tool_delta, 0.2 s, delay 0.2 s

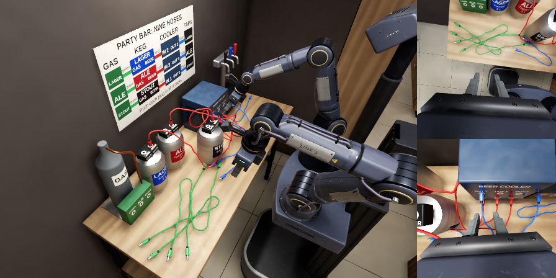R 111 763 1075, -39 90 19, 43 -1 90, 31. L 96 596 504, -23 97 12, 46 0 89, 31. Base. Camera 1759, 0 68 73, 100 -1 0

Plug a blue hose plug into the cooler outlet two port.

R429516435509498472500 L500500500500500500500 B500500500
